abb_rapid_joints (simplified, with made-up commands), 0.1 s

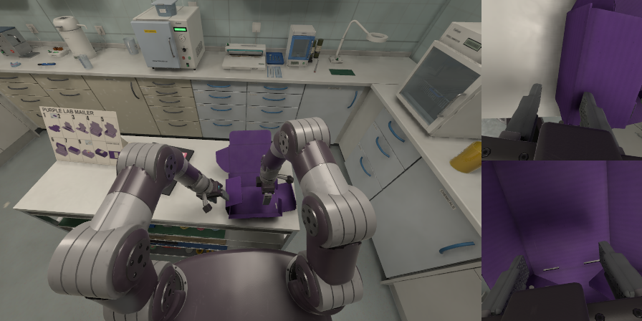R joints -7 28 39 92 0 21 -81, 423 -143 76, 1 0 -100, 100 -4 1, 90. L joints -8 11 65 82 61 25 -51, 403 58 86, 9 -39 -92, -6 -92 38, 50. Torso joints 845. Base. Camera 17 -3 816, 63 -5 -77, -7 -100 0
T_ROB_R: MoveAbsJ [-7.0,27.7,39.3,91.8,0.2,20.7,-81.0], v10, fine, tool0;
T_ROB_R: g_MoveTo 90.2;
T_ROB_L: MoveAbsJ [-8.1,10.8,65.1,82.2,60.6,25.1,-50.9], v10, fine, tool0;
T_ROB_L: g_MoveTo 50.0;
Set_torso [844.9];
Set_base [0.0,0.0,0.0];

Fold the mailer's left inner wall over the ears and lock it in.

T_ROB_R: MoveAbsJ [-6.9,28.0,39.0,91.4,0.2,21.2,-81.1], v20, fine, tool0;
T_ROB_L: MoveAbsJ [-15.0,20.7,51.5,90.0,47.4,15.3,-33.0], v600, fine, tool0;
T_ROB_L: g_MoveTo 47.6;
Set_torso [843.7];
